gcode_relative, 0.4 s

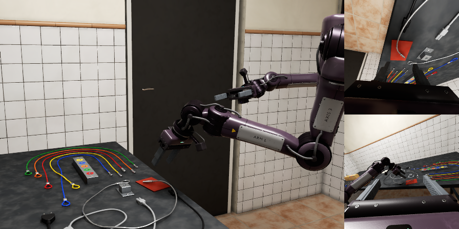R 468 -147 275, 36 93 -7, 91 -36 -21, 110. L 587 221 96, 53 -7 -84, 35 93 14, 56. Camera 115 1223 462, 40 -90 -19, -91 -40 1

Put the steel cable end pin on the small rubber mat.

T2 G91 G1 X-29.7 Y-1.3 Z33.9 A1.9 B-8.2 C1.8 S56.4
